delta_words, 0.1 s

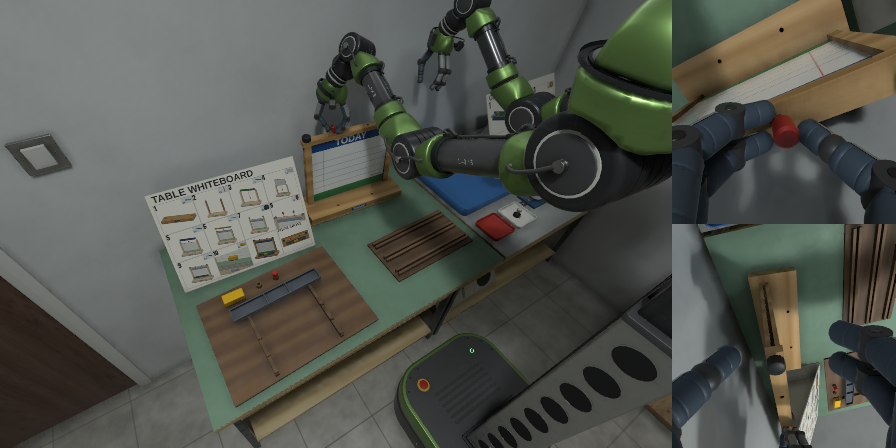R 300 475 1066, -18 96 -22, 43 -12 -89, 59, tips 0 -38 145, 12 38 146, -12 38 146. L -2 560 930, 4 100 0, -100 4 7, 15, tips 0 17 145, 12 -15 146, -12 -14 146. Base. Camera 874, 1 73 68, 100 -1 0

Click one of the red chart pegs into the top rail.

R near 1 open 1t500500500i500500500m500500500 L right 1 up 1 tipaway 0 open 9t500504501i500495500m500494500 B500500500
